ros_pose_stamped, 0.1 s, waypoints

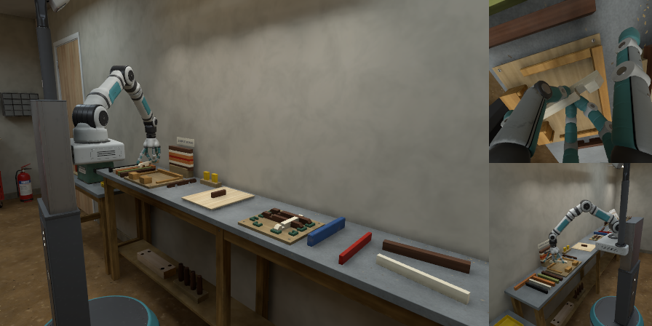R 499 422 109, 1 0 -100, 44 -90 1, 10, tips 0 -14 145, 98 -32 141, 7 11 145, -7 11 145, -96 -31 142. Base. Camera -253 -1462 484, 62 76 -19, 78 -63 1
pose: {position: {x: 0.4992, y: 0.4223, z: 0.1091}, orientation: {x: 0.974, y: 0.228, z: 0.003, w: 0.002}}
gripper: {position: 0.0104}
thumb: {thumb_x: 0.0000, thumb_y: -0.0136, thumb_z: 0.1454}
index: {index_x: 0.0981, index_y: -0.0316, index_z: 0.1413}
middle: {middle_x: 0.0070, middle_y: 0.0109, middle_z: 0.1453}
ring: {ring_x: -0.0068, ring_y: 0.0112, ring_z: 0.1449}
little: {little_x: -0.0964, little_y: -0.0313, little_z: 0.1422}
base: {forward: 0.0000, left: 0.0000, turn_left: 0.000}

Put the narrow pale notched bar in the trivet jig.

pose: {position: {x: 0.4996, y: 0.4223, z: 0.1091}, orientation: {x: 0.974, y: 0.228, z: -0.001, w: 0.000}}
gripper: {position: 0.0000}
thumb: {thumb_x: 0.0000, thumb_y: 0.0096, thumb_z: 0.1292}
index: {index_x: 0.1006, index_y: -0.0326, index_z: 0.1395}
middle: {middle_x: 0.0020, middle_y: -0.0101, middle_z: 0.1323}
ring: {ring_x: -0.0028, ring_y: -0.0068, ring_z: 0.1339}
little: {little_x: -0.0961, little_y: -0.0312, little_z: 0.1424}
base: {forward: 0.0093, left: -0.0807, turn_left: 0.000}
